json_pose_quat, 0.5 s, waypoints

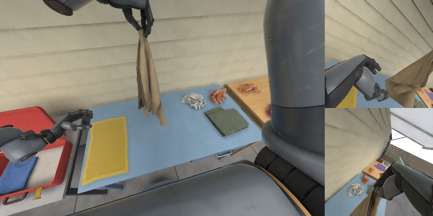R 590 -65 1556, 26 -24 -93, 5 -96 26, 0, tips 16 40 123, 24 49 124, 6 52 124, -13 48 121. L 489 261 1234, 8 -94 -34, -100 -8 1, 61, tips 17 -8 124, 27 -85 125, 6 -86 124, -16 -85 121. Base. Head -14 52. Camera 124 -18 1685, 60 -15 -78, -25 -97 0
{"right": {"position": [0.590, -0.065, 1.556], "rotation": [0.127, 0.983, 0.040, 0.130], "gripper": 0.000, "thumb": [0.016, 0.040, 0.123], "index": [0.024, 0.049, 0.124], "middle": [0.006, 0.052, 0.124], "ring": [-0.013, 0.048, 0.121]}, "left": {"position": [0.489, 0.261, 1.234], "rotation": [0.390, 0.604, -0.553, 0.421], "gripper": 0.061, "thumb": [0.017, -0.008, 0.124], "index": [0.027, -0.085, 0.125], "middle": [0.006, -0.086, 0.124], "ring": [-0.016, -0.085, 0.121]}, "base": [0.000, 0.000, 0.000], "head": [-0.250, 0.901]}

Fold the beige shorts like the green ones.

{"right": {"position": [0.590, -0.066, 1.557], "thumb": [0.021, 0.067, 0.110], "index": [0.022, 0.033, 0.117], "middle": [0.006, 0.044, 0.121]}, "left": {"index": [0.027, -0.085, 0.124], "middle": [0.006, -0.085, 0.124]}}
